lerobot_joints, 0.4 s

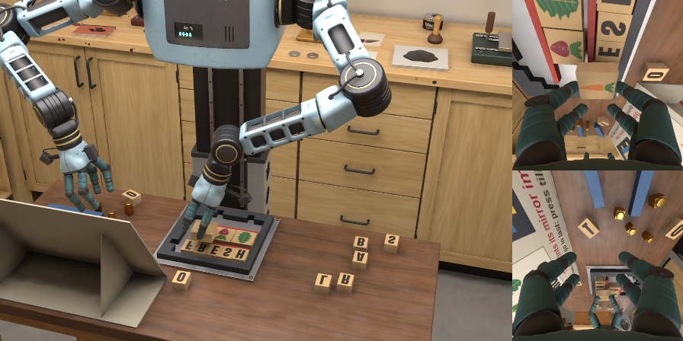R joints 32 72 -63 122 -107 59 50, 357 -212 131, 4 33 -94, -100 9 -1, 57, tips 19 -37 131, 19 37 131, -19 36 131, -19 -36 131. L joints 68 35 -108 108 -116 48 80, 356 24 87, 0 -34 -94, 100 -2 1, 46, tips 19 30 131, 19 -32 131, -19 -23 130, -19 23 130. Torso joints 910. Base. Camera 1584 391 991, -84 -16 -51, -19 98 0
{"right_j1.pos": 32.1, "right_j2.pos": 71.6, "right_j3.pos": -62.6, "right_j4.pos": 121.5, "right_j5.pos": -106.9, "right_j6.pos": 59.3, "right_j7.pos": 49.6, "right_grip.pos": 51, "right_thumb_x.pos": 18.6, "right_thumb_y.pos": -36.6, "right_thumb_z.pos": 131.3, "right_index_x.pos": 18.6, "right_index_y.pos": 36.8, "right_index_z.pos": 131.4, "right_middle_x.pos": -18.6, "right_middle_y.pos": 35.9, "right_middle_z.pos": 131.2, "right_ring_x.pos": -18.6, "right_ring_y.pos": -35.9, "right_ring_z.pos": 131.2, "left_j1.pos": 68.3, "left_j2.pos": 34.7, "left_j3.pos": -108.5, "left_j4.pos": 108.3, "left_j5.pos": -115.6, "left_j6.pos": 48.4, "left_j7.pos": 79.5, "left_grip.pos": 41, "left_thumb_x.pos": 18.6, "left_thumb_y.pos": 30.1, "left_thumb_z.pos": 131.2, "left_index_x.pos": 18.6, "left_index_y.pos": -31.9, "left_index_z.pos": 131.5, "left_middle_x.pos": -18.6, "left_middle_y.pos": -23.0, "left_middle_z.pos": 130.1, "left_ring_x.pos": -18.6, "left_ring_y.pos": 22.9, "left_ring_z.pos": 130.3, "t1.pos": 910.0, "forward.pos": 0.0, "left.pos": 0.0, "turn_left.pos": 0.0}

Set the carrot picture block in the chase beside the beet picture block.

{"right_j1.pos": 32.2, "right_j2.pos": 71.6, "right_j3.pos": -62.6, "right_j4.pos": 121.5, "right_j5.pos": -106.9, "right_j6.pos": 59.3, "right_j7.pos": 49.6, "right_grip.pos": 51, "right_thumb_x.pos": 18.6, "right_thumb_y.pos": -36.4, "right_thumb_z.pos": 131.2, "right_index_x.pos": 18.6, "right_index_y.pos": 36.5, "right_index_z.pos": 131.4, "right_middle_x.pos": -18.6, "right_middle_y.pos": 36.2, "right_middle_z.pos": 131.2, "right_ring_x.pos": -18.6, "right_ring_y.pos": -35.6, "right_ring_z.pos": 131.4, "left_j1.pos": 64.4, "left_j2.pos": 32.3, "left_j3.pos": -110.2, "left_j4.pos": 112.7, "left_j5.pos": -124.0, "left_j6.pos": 49.8, "left_j7.pos": 85.1, "left_grip.pos": 28, "left_thumb_x.pos": 18.6, "left_thumb_y.pos": 24.4, "left_thumb_z.pos": 131.0, "left_index_x.pos": 18.6, "left_index_y.pos": -23.0, "left_index_z.pos": 130.5, "left_middle_x.pos": -18.6, "left_middle_y.pos": -22.5, "left_middle_z.pos": 130.3, "left_ring_x.pos": -18.6, "left_ring_y.pos": 22.9, "left_ring_z.pos": 130.4, "t1.pos": 910.1, "forward.pos": -0.1, "left.pos": 0.0, "turn_left.pos": 0.0}
